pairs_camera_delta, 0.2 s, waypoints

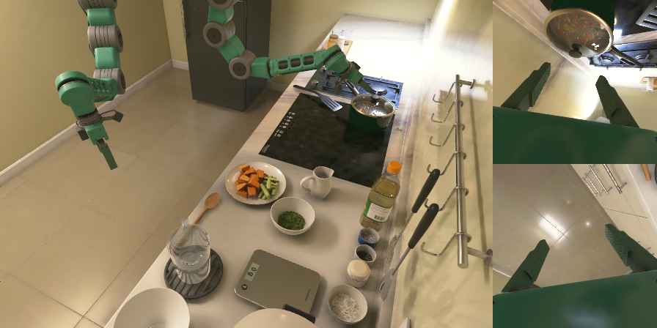R -451 -25 1060, 10 75 65, 57 49 -66, 104. L 502 -346 1422, 70 27 67, -42 -61 68, 82. Base. Camera 921, 1 -75 -67

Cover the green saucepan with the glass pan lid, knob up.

done
